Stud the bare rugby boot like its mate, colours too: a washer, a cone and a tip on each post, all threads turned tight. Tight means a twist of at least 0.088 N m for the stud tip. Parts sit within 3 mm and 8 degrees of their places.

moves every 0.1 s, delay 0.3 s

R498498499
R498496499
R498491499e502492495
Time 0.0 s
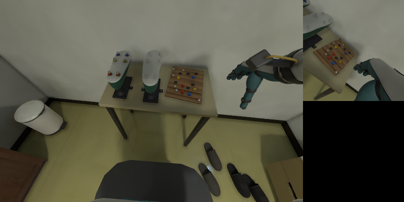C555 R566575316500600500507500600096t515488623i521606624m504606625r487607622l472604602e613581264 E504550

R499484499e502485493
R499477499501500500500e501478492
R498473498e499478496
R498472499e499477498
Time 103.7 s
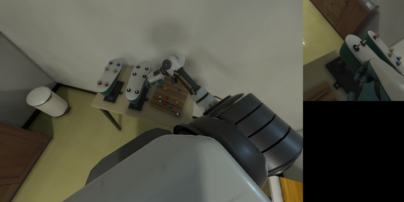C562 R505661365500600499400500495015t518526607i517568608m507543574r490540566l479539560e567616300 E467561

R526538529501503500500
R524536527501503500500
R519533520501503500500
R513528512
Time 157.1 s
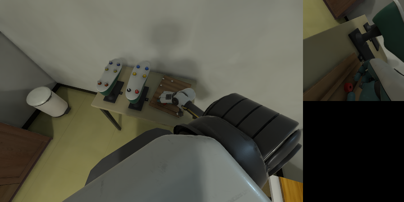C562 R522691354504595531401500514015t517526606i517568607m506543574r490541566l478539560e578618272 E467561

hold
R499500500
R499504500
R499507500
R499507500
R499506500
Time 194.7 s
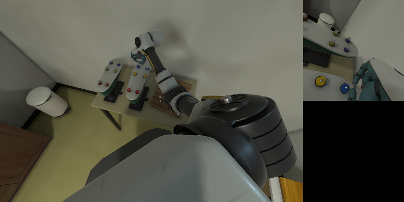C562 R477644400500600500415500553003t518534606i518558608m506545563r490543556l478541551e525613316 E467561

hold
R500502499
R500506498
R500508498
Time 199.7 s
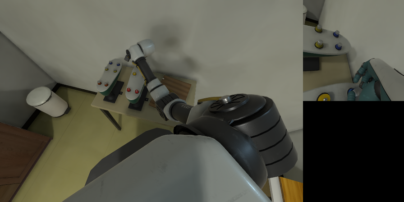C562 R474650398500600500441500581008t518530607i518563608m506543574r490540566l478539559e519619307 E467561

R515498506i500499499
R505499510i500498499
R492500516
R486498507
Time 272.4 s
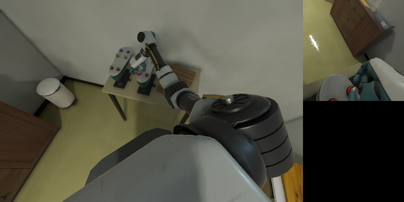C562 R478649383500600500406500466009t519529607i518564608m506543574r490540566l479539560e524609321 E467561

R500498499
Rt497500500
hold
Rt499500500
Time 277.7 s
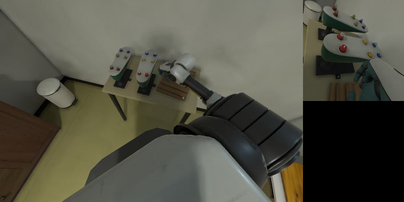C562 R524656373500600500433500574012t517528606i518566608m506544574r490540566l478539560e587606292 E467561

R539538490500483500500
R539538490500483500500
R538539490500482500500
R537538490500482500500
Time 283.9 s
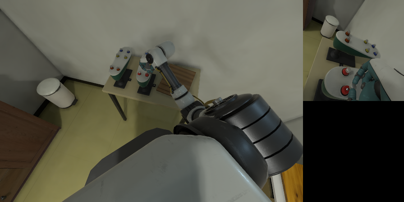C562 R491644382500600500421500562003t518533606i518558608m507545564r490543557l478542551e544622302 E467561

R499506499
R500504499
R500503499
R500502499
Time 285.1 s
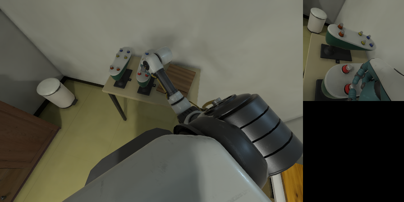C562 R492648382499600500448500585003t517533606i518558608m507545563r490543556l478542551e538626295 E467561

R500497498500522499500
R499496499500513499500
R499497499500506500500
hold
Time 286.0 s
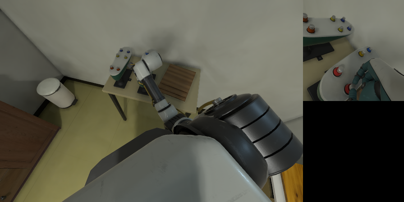C562 R492648382500600500483500599003t517534606i518558608m507545563r490543556l478542551e526628290 E467561

R502500508500477500500t500496501i500503500
R504499514
R500498506t500499500
R493498494501500500500
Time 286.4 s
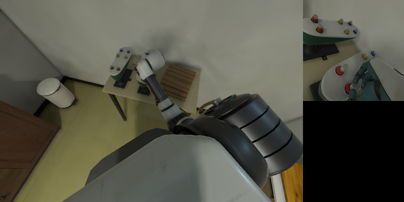C562 R492649383500600500458500591008t517530606i518561608m507545563r490543556l478542551e534627293 E467561

R485499491
R483498495t501501499
R492497489
R505498481t501501498
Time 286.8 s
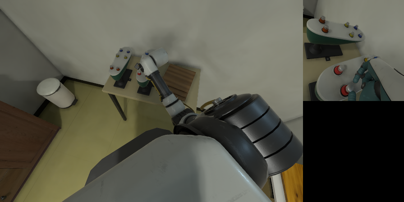C562 R491649383500600500456500590010t516529607i518562608m507545563r490543556l478542551e532627293 E467561

R512499488t500501500i499501500m500499503r500499502l500499501
R512498503t500501500m500499506r501497503l500500503
R513498507r500498506l500499504
R518498505m500499505
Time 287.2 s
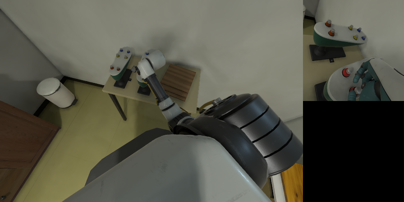C562 R491649378500600500456500590009t517530606i518563608m507545564r490542556l478541551e533628289 E467561

R508499510i500498499
R496500517r500500502l501500501
R488499510i500499499m500500501l501500501
R487499495m500500502r500500502l500500502
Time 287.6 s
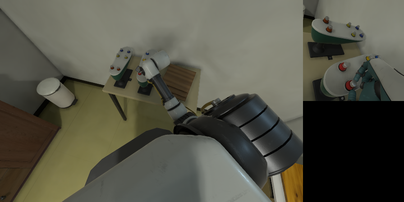C562 R495649381500600500456500590009t517530606i517565609m507544570r490540562l478540555e539627292 E467561

R484498491m500500502r500500502l500500502
R481498494t504500500
R490498489t504500500l501499501
R504498482t502501499
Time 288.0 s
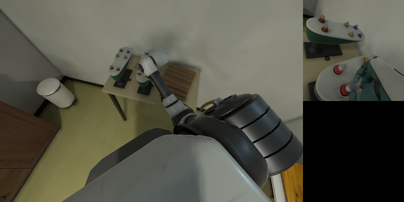C562 R491649383500600500456500590008t514530606i518563607m507543572r490540564l478540557e532627293 E467561

R513499489m500500501r500500501
R513498503t499500500l500499501
R513498506
R517499503i500499500
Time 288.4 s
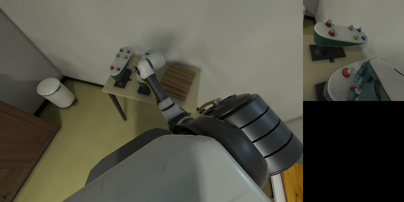C562 R490649378500600500457500590008t518530606i518563607m507543573r490540565l479540558e534628289 E467561

R507500509
R495500518i500497499
R487498510
R487498495
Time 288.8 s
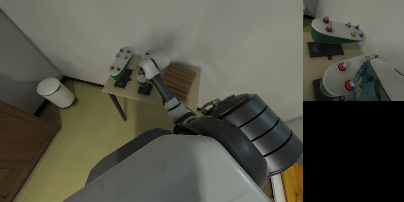C562 R495649381500600500456500590009t518530606i517565608m507543574r490540566l478539559e539627292 E467561

R484499491t501501500
R482499495t503502500
R491498489
R505498481t502503499
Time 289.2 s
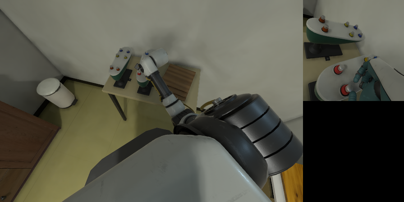C562 R491649383500600500456500590009t516529607i518563607m507543574r490540566l478539559e532627293 E467561

R513499488t500501499
R513498502m500500501
R513498506t499499500
R517498504i500499500
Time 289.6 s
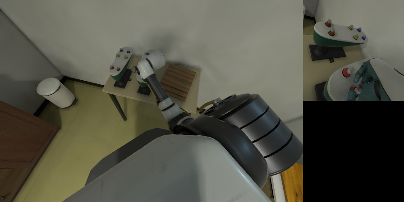C562 R490649379500600500457500590007t518531607i518563607m507543574r490540566l478539559e534628289 E467561

R507499510
R496500518i500497499
R488499510
R487499495
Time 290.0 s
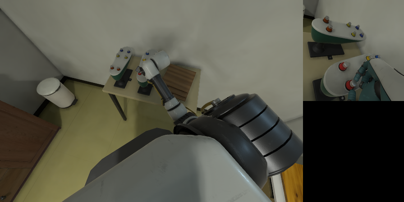C562 R495649382500600500456500590009t517530606i518564608m507543574r490540566l478539559e538627292 E467561

R484499490
R482499494t504501500
R491497489
R505497482t502503499
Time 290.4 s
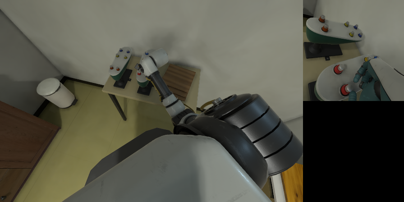C562 R491649383500600500456500590009t515529607i518563608m507543574r490540566l478539559e532627293 E467561

R512499488t500501499
R512498502t499500500
R513498506
R517498503
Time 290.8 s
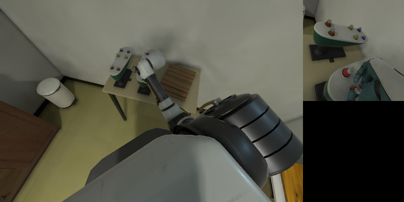C562 R491649379500600500457500590008t518531606i518563608m507543574r490540566l478539559e534628289 E467561

R505500501
R492500503
R487499503
Ri500498500
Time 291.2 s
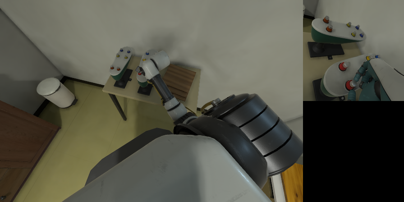C562 R495649380500600500456500590009t517530606i517566608m507543574r490540566l478539559e538627291 E467561

Ri500499500
Ri500501500
Ri500501500
hold
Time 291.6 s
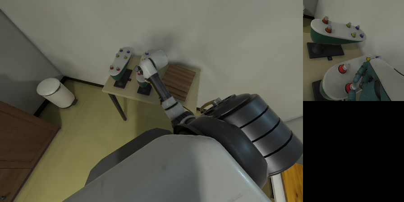C562 R492649382500600500457500590008t517530606i518563608m507543574r490540566l478539559e534627292 E467561

R500498500
R502498508
R503499514
R500499506
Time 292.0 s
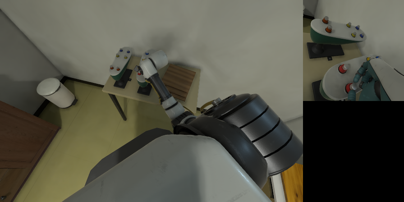C562 R492650382500600500457500590008t517530606i518564608m507543574r490540566l478539559e534627292 E467561

R493499494
R485499492t501502499
R481498495
R490497490t502502499
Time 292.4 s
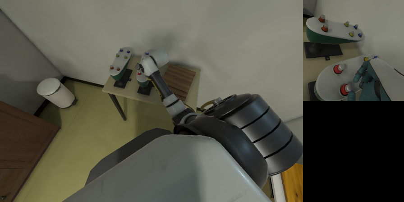C562 R492650384500600500456500590009t516529607i518564608m507543574r490540566l478539559e534626294 E467561

R503498483t502503498
R512499489t501501499
R513498502
R513498506
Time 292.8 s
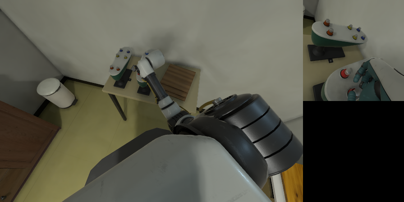C562 R489649381500600500456500590008t517531606i518564608m507543574r490540566l478539559e532628290 E467561

R514499503
R506499508i500498499
R495499516t499499501i500497499
R489498509
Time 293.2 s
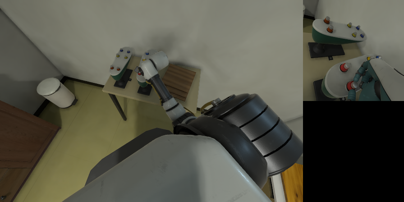C562 R494649381500600500456500590008t518531606i518566608m507543574r490540566l478539559e538627291 E467561

R487499496i500499500
R485499491i500501500
R483499495t503501500
R493498497t504501499
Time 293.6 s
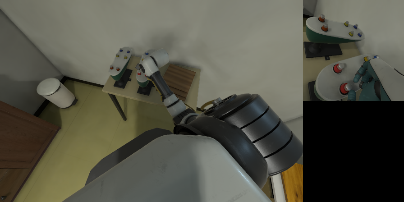C562 R493650384500600500457500590008t516530607i518563607m507543574r490540566l478539559e534626294 E467561

R504498497500498500500t505502498
R508499498500487500500t504502498
R505498499500474500500t501501500
R502498499500466500500t499500500
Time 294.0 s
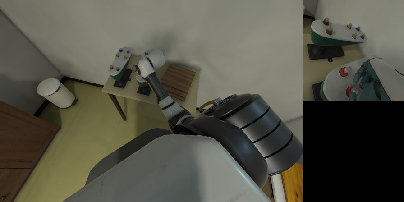C562 R489649383500600500456500590009t517529607i518564608m507543574r490540566l478539559e532627293 E467561

R500498499500466500500
R499498499500478500500t499500500
R498498499500491501500
hold
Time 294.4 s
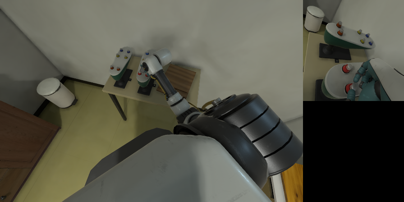C562 R492650382500600500428500570008t519531606i518564608m507543574r490540566l478539559e543624299 E467561

R499498499500500500500
R500498499
hold
hold
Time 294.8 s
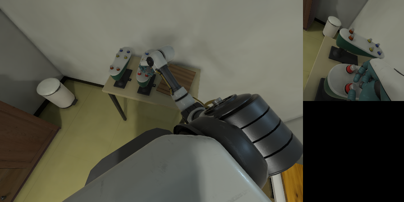C562 R491649382499600500419499559008t518531606i518564608m507543574r490540566l478539559e545623300 E467561

Rt499504500i500495500
hold
Rt500504500i501495500
R499499499t500498500i500495500
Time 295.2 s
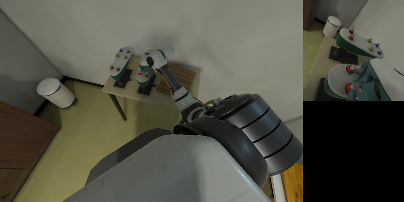C562 R491649382500600500419500559007t518531606i518563608m507543574r490540566l478539559e545623301 E467561

Rt501502498i501496498
Rt501511494i502489493m500500497r500500498l501501498
R500499499t503520489i504483488r500500497
Rt502521488i504482487m500500497r500500497l501501497
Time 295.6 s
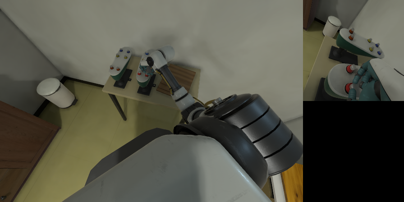C562 R491649382500600500419500559004t517532606i518558608m507543574r490540566l478539559e545623301 E467561

R500498499500502500500t503522487i505480486m500500497r500500497
R500499499500516500500m500500497r500500497l501500498
R500499499500532500500m500500497r500500497l500500498
R500499499500541500500m500500497r500500497l500500498
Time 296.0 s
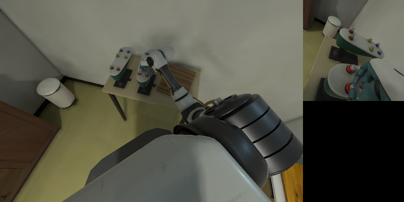C562 R491649382500600500419500559002t518534606i518558608m507543571r490540563l479540556e545623300 E467561

R500499498500544500500
R500499498500544499500m500500497r500501497l500501498
R500499498500544499500
R500499498500543499500
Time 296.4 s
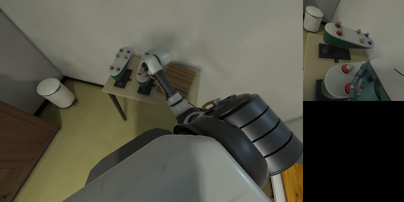C562 R492649382499600500450500587002t517534606i518558608m507543567r490540559l479540554e534627292 E467561

R501499498500543500500m500501498r500501499l500501499
R501499497500543500500
R500499497500544500500
R500499497499544499500m500501499r500501499l500500499
